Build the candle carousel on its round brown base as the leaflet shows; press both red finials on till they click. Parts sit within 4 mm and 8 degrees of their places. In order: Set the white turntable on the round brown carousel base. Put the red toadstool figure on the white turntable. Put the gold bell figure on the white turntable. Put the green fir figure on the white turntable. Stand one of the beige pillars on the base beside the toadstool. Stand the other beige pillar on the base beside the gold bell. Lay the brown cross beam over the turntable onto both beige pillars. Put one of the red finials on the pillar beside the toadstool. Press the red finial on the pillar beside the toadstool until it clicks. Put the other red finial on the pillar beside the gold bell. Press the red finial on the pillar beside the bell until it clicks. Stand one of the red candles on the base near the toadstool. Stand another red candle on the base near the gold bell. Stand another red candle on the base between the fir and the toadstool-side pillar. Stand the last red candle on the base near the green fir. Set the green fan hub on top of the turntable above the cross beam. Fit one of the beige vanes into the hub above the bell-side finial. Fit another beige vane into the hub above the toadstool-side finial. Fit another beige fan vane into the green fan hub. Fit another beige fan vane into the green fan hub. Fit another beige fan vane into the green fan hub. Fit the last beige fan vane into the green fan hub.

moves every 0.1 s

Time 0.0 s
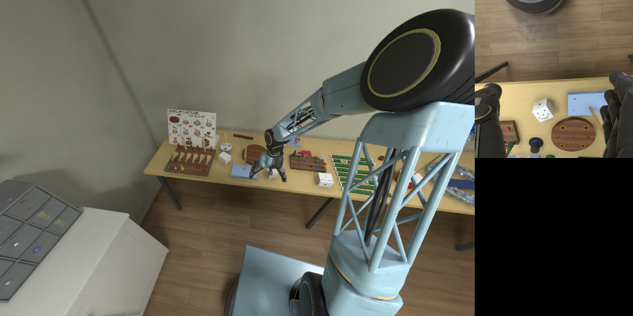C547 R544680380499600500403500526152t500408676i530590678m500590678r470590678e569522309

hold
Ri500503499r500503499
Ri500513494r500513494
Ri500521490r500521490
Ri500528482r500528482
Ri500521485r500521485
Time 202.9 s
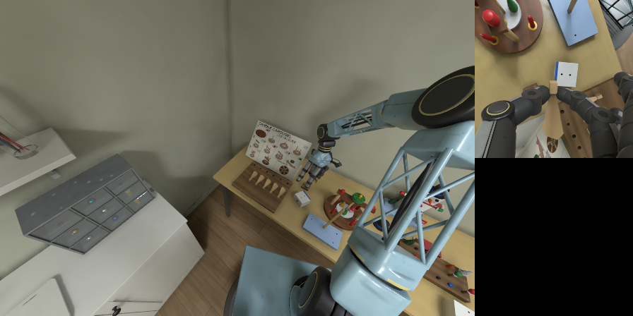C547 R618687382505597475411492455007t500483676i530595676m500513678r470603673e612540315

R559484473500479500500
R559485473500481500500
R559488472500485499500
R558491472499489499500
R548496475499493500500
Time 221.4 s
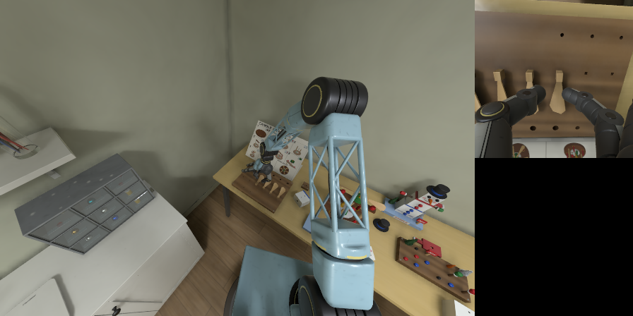C547 R539722404493600500422495562024t500476676i530622659m500522678r470625657e562555346

R492520502
R498514501
R501507500
R501502500500500500500
hold
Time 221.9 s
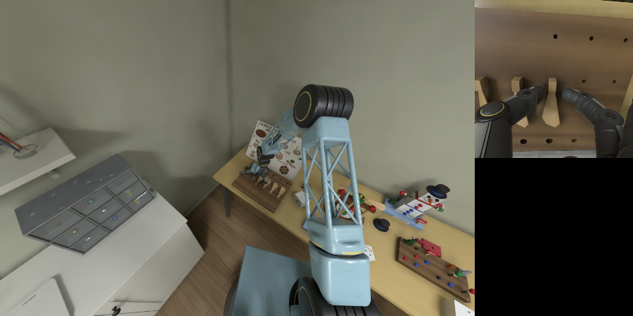C547 R537729405493600500422495562024t500476676i530622659m500522678r470625657e560560350

hold
R501504500t500502500i500503498m500498500
R501508499t500505500m500495500
R500507499
R500503500t500505500m500495500
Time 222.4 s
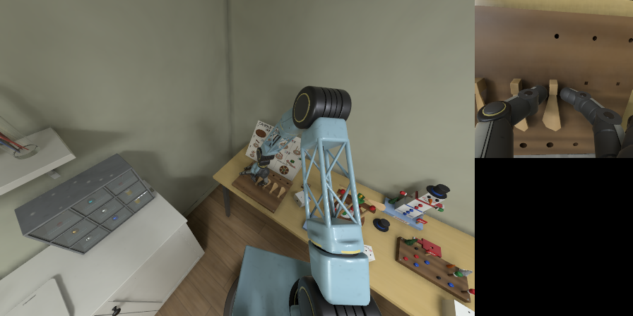C547 R537731405493600500422495562017t500479676i530624658m500519678r470625657e560561351

Rt500505500m500495500
Rt500505500m500495500
Rt500505500m500495500
Rt500501499m500498499
Rt500503498i500498502m500494497r500498502
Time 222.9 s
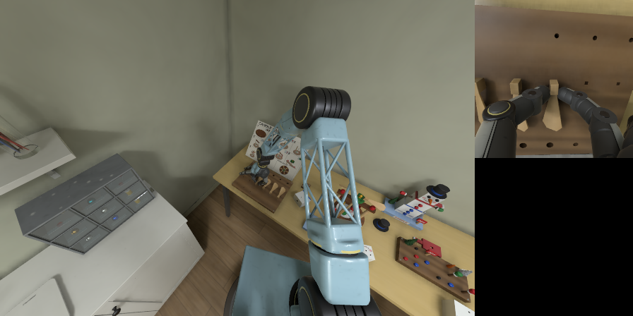C547 R537731405493600500422495562009t500483676i530625657m500515678r470625657e560562351

Rt500506497i500493506m500490495r500493506
Rt500508497m500488495
R500499500i500492506m500489496r500492506
R500495500i500492506r500492506
R500489500i500492506r500492506
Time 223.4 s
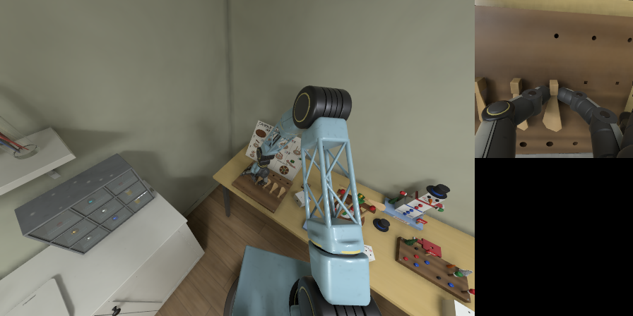C547 R537731405493600500422495562007t500483675i530616664m500514678r470616664e560561350

R500485500i500492505r500492505
R500485500i500492505r500492505
R500490500i500492505r500492505
Ri500492505r500492505
Ri500492505r500492505
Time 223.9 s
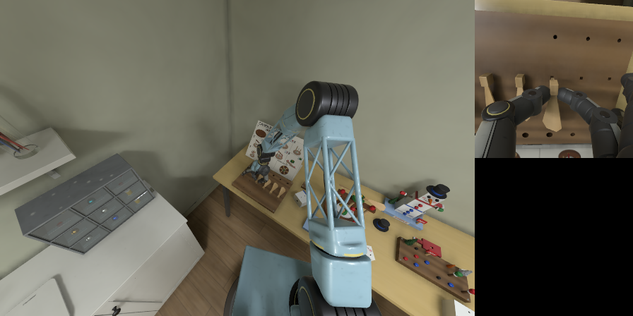C547 R537725405493600500422495562007t500483675i530604672m500514678r470604672e561557348

hold
R501498500
R502493500
R505485499
R515476495
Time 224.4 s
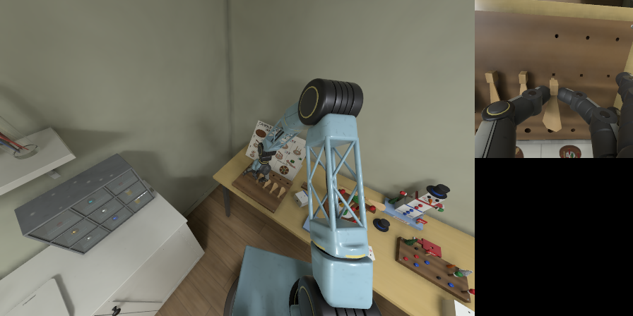C547 R538722405493600500422495562007t500483675i530598675m500514678r470598675e562555346

R529469491500499500500
R544469486500497500500
R553472483500496500500
R557476482500495500500
R558478482500494500500
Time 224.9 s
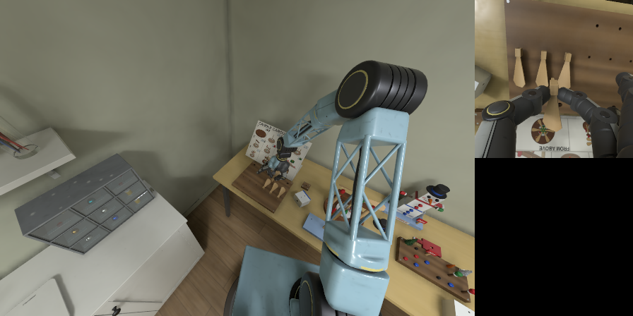C547 R563706397493600501418494557007t500484675i530598675m500514678r470598675e577542334

R558478481500493500500
R558478481500493500500e532483471
R558478481501493500500
R558479482501493500500
R558479481500493500500
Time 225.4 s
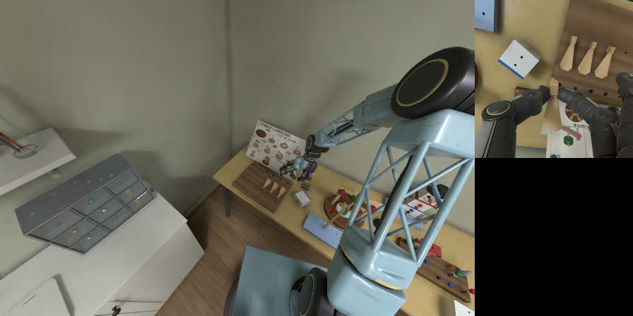C547 R591696388493600502412493546007t500484675i530598675m500514678r470598675e596534318

R559478481500493500500
R558478482501493500500
R558478481501494500500
R558479481500494500500
R558479481500493500500
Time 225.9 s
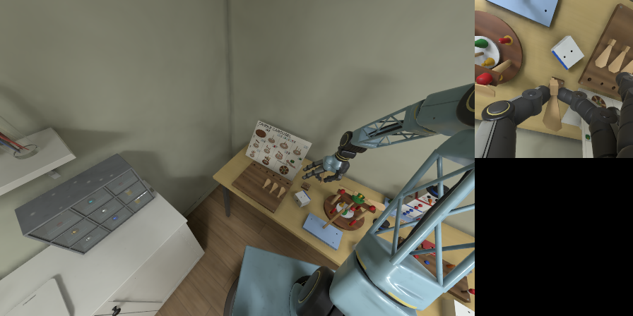C547 R624683378492600502406492533007t500484675i530598675m500514678r470598675e610529301

R558480482500493500500
R559482481500494500500
R560484481501494500500
R559488480501495500500
R556494481500496500500
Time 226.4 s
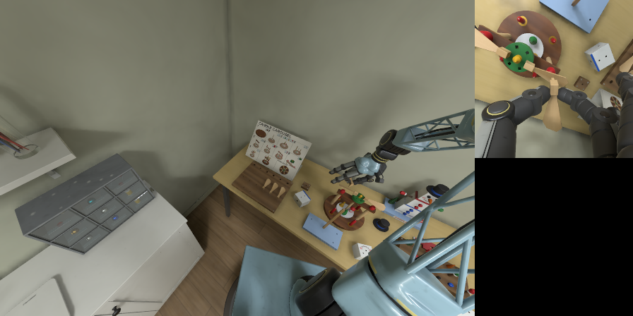C547 R655675368491600503403490523007t500483675i530598675m500514678r470598675e621530288

R549502484500497500500
R535511490
R520518494
R507519498
R501515500
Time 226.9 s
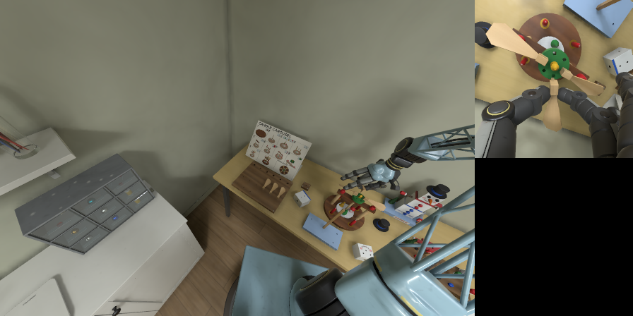C547 R668682363490599503403490520007t500484675i530598675m500514678r470598675e631536286

R499508500
hold
hold
hold
R499501500
R498502500501499500500
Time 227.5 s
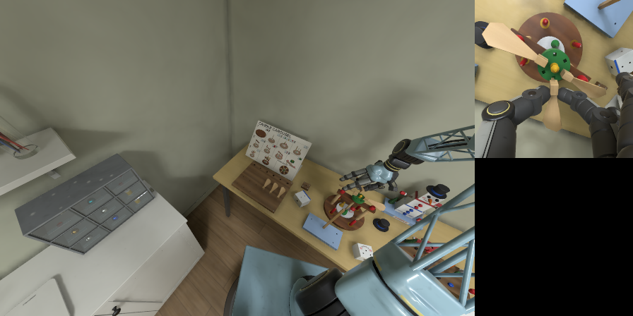C547 R668683363491600503403490520007t500484675i530598675m500514678r470598675e631536287

R497502500
R498502500
R499504500
R500507500
R500508500
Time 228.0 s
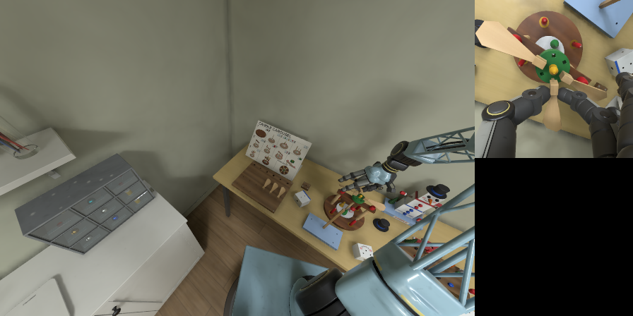C547 R667686363491600504402490520007t500484675i530598675m500514678r470598675e632537287

R500507500
R500506501
R500506501
hold
hold
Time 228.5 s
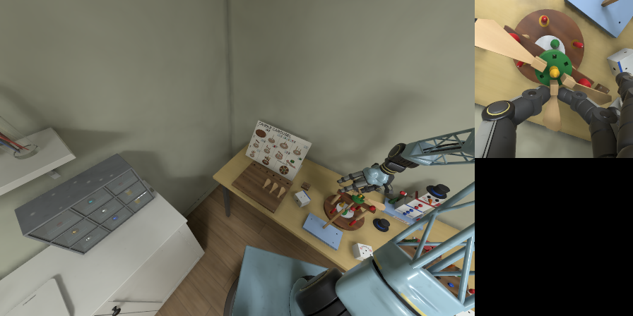C547 R667689364491600504402490520007t500484675i530598675m500514678r470598675e633539289

R500500499
hold
hold
hold
Rt500504499m500495498
Rt500499500m500499500
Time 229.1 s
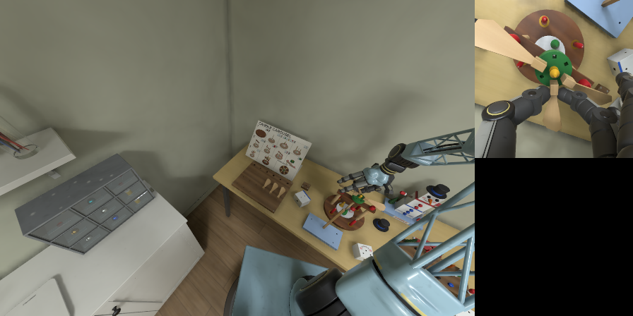C547 R668689364491600504402490520008t500483676i530598675m500514678r470598675e634539289

Rm500501500
hold
Rt500499500m500501500
Rm500501500
Rt500498500m500502500
hold
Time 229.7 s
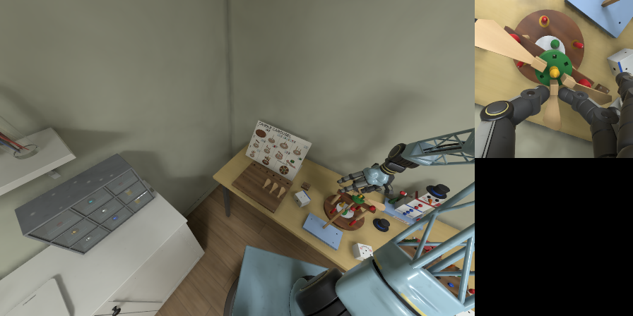C547 R668689364491600504402490520012t500481676i530598675m500516678r470598675e634539289

Ri500505497r500505497
Rt500499500i500515491m500501500r500514491
R500497500t500499500i500520487m500501500r500520487
R500492500i500519487r500519487
R500487500i500512491r500513490
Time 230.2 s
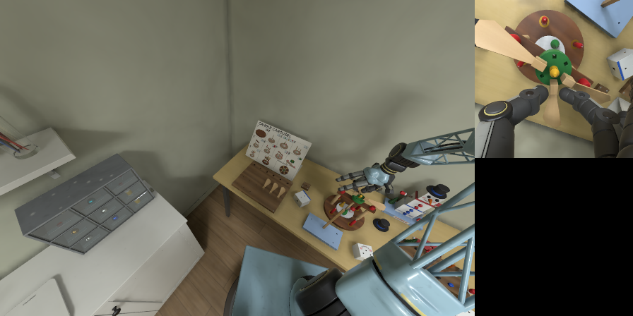C547 R667687364491600504402490520015t500480676i530616664m500518678r470616664e633538288

R500484500i500507494r500507494
R500487500i500504496r500504496
R500494500
R500499500i500505496
Ri500505496r500501499
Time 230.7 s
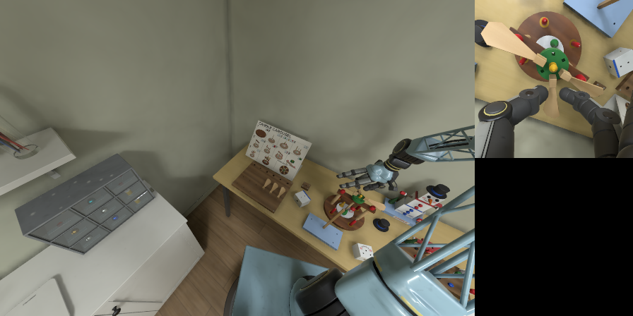C547 R668682364491600504402490520016t500479676i530621661m500518678r470624657e631536286

hold
R499496500t500497500i500501499m500503500
R499490500t500496500m500504500
R494485501
R485483504500501500500i500502498
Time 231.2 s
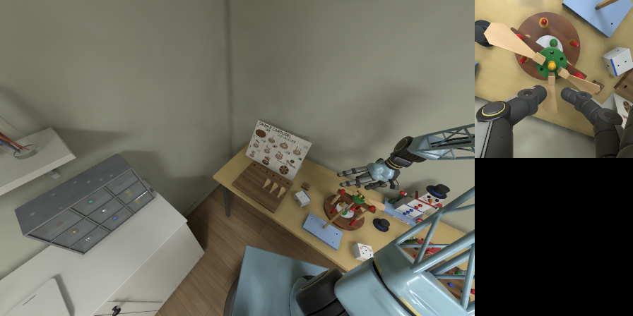C547 R667680364491600504402490520021t500477676i530623659m500521678r470624657e629534285

R470489508500502500500
R454498513500503500500
R444508516499504500500
R440515517499506500500
R440520517499507500500
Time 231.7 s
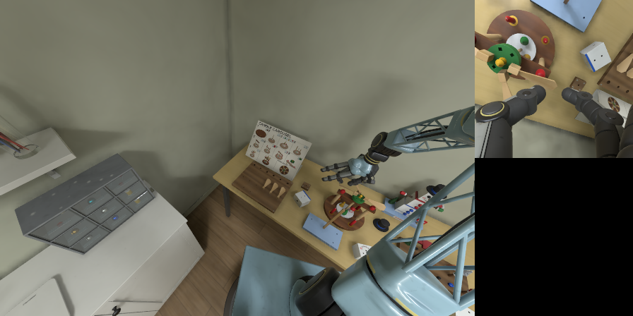C547 R643679370491600503404491527023t500476676i530623659m500522678r470624657e618529291

R440523516499508500500
R440524517499507500500
R441525517499507500500
R441525516499508500500
R441526516499508500500
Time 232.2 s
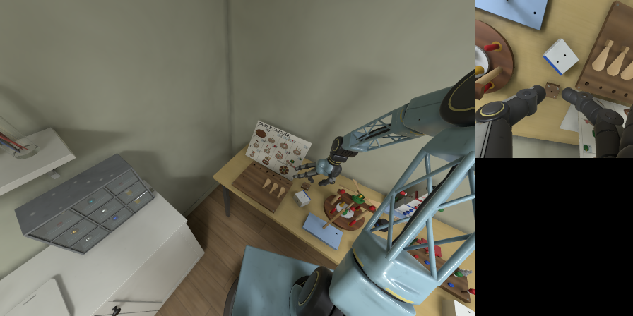C547 R612692379493600502409492540023t500476676i530623659m500522678r470624657e607532307

R441526516499507500500
R442526517499507500500
R442526517500508500500
R441526516500508500500
R441525516499507500500
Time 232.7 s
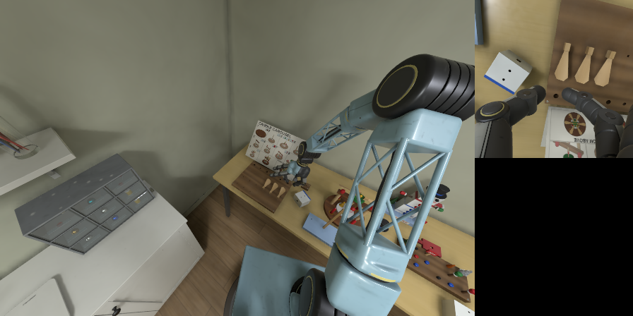C547 R584705386493600501415494552023t500476676i530623659m500522678r470624657e590539326

R441525516499507500500
R443527516499506500500e458520531
R444528515500505500500e459521528
R454527513e466522524
R469526508501501501500e477521520
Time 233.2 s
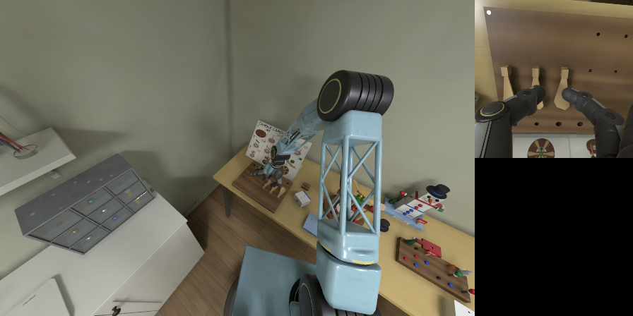C547 R554719395494600500421495562023t500476676i530623659m500522678r470624657e569550341

R483522504e488517515
R493518501e496513511
R499511500500500500500e500508506
hold
R500500500
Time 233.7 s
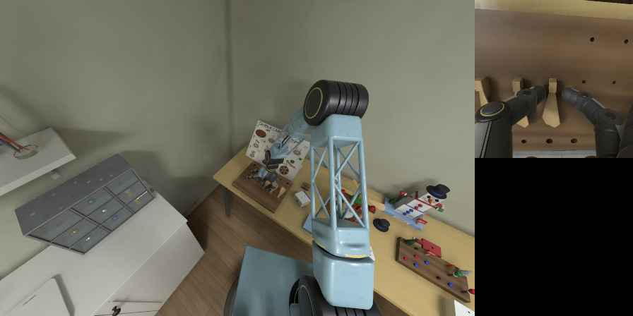C547 R548729396493600500422495562023t500476676i530623659m500522678r470624657e566556347

hold
hold
R501505501t500504500i500502498m500496500
R502510501t500505500m500495500
R501509500t500505500m500495500
